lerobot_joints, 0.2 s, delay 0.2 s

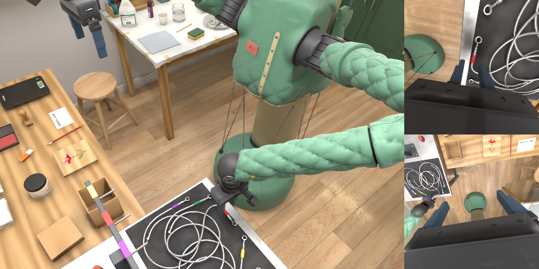R joints 131 28 -106 85 -56 97 -126, 776 -87 513, 0 0 -100, 0 -100 0, 110. L joints -50 130 33 122 99 -57 -43, 642 316 52, 0 0 -100, 99 -16 0, 32. Torso joints 579. Camera 1014 601 915, -45 -49 -75, -74 67 0
{"right_j1.pos": 130.8, "right_j2.pos": 28.5, "right_j3.pos": -106.3, "right_j4.pos": 85.3, "right_j5.pos": -55.5, "right_j6.pos": 97.4, "right_j7.pos": -125.9, "right_grip.pos": 100, "left_j1.pos": -50.4, "left_j2.pos": 129.6, "left_j3.pos": 32.6, "left_j4.pos": 121.9, "left_j5.pos": 99.3, "left_j6.pos": -56.8, "left_j7.pos": -42.6, "left_grip.pos": 29, "t1.pos": 578.7}

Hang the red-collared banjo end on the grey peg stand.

{"right_j1.pos": 130.8, "right_j2.pos": 28.5, "right_j3.pos": -106.3, "right_j4.pos": 85.3, "right_j5.pos": -55.6, "right_j6.pos": 97.5, "right_j7.pos": -126.0, "right_grip.pos": 100, "left_j1.pos": -51.1, "left_j2.pos": 129.9, "left_j3.pos": 32.5, "left_j4.pos": 121.6, "left_j5.pos": 99.0, "left_j6.pos": -56.3, "left_j7.pos": -42.5, "left_grip.pos": 29, "t1.pos": 578.7}
